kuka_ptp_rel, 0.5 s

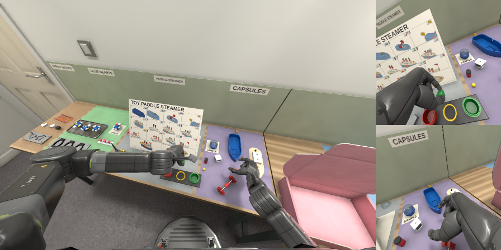R joints -25 32 -14 129 -21 -52 114, 365 -242 92, 60 44 -66, 60 -80 1, 40, tips 15 9 125, 15 84 126, 6 44 74, -10 40 66, -21 39 59. L joints 59 33 -92 121 20 -76 97, 377 20 108, 0 -22 -97, -100 5 -1, 6, tips 15 -31 125, 16 -60 126, 6 -44 69, -10 -41 61, -21 -40 55. Torso joints 383. Base. Head -1 46. Camera 71 -2 677, 70 -1 -72, -1 -100 0

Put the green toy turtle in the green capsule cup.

R: PTP_REL {A1 0.02, A2 0.04, A3 0.01, A4 0.12, A5 0.07, A6 -0.12, A7 -0.05}
R: GRIP(40.0)
L: PTP_REL {A1 -0.78, A2 -6.93, A3 -1.63, A4 0.63, A5 -1.19, A6 -3.32, A7 0.41}
L: GRIP(0.0)
